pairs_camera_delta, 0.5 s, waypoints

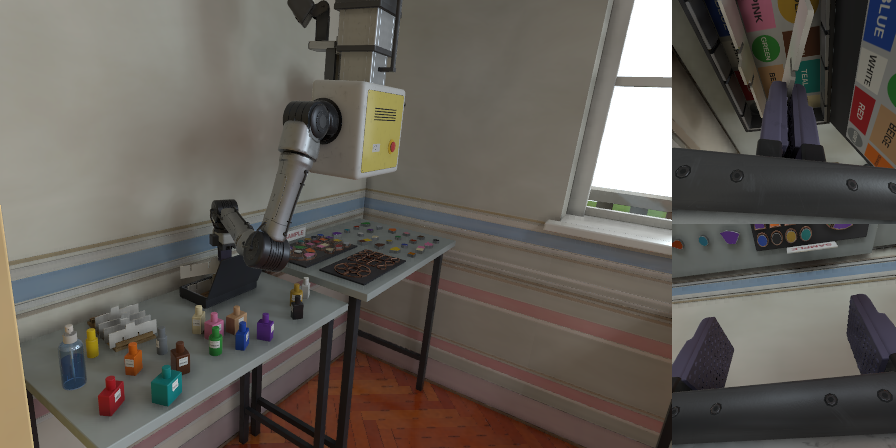R -12 -430 1718, -7 96 26, -52 19 -84, 94. L -381 121 1436, -7 96 26, 59 25 -77, 2. Base. Camera 1476, 7 -96 -26

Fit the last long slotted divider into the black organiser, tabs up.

R: position x=+0 y=+0 z=+0 | L: position x=+14 y=+30 z=+37 rotation rx=+1.4 ry=-18.5 rz=-4.7 grip=-2 | base forward=+0 left=+0 turn_left=+0.0
